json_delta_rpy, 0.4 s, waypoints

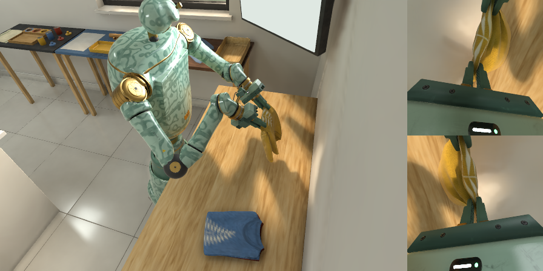R 529 -74 260, 72 28 -63, 64 5 76, 8. L 523 41 260, 75 -19 -63, -65 -4 -76, 9. Base. Camera 634 -873 1015, -30 64 -71, 94 34 -9

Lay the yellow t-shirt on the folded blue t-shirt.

{"right": {"position": {"x": 17.5, "y": -4.2, "z": 5.0}, "rotation": {"roll": -0.2, "pitch": -0.2, "yaw": 4.7}, "grip": 0.05}, "left": {"position": {"x": 10.9, "y": -6.6, "z": 4.0}, "rotation": {"roll": 0.0, "pitch": -0.3, "yaw": 4.3}, "grip": 0.05}, "base": {"forward": 0.2, "left": 0.0, "turn_left": 0.0}}
